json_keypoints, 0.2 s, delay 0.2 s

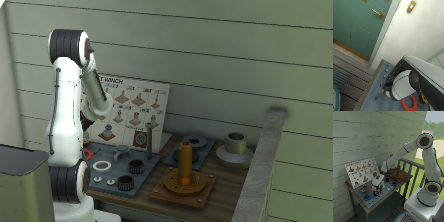R 451 247 69, -11 1 -99, 5 100 0, 3, tips 22 48 177, 22 85 179, 9 61 105, -14 57 94, -30 55 84. Base. Camera -803 -580 952, 86 29 -42, 32 -95 1
{"arm": {"points": [464.5, 246.2, 188.6, 450.6, 235.4, 69.3, 451.8, 258.7, 69.4], "thumb": [21.6, 48.4, 177.0], "index": [22.0, 84.7, 178.8], "middle": [9.3, 61.4, 105.4], "ring": [-13.8, 57.0, 93.9], "little": [-30.0, 55.3, 84.5]}, "base": [0.0, 0.0, 0.000]}

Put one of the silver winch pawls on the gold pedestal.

{"arm": {"points": [451.9, 255.8, 158.0, 439.1, 246.8, 38.6, 440.2, 266.7, 38.7], "thumb": [21.6, 54.4, 177.0], "index": [23.1, 77.7, 178.7], "middle": [9.2, 61.5, 104.8], "little": [-30.5, 55.7, 84.3]}, "base": [-0.1, 0.0, 0.000]}
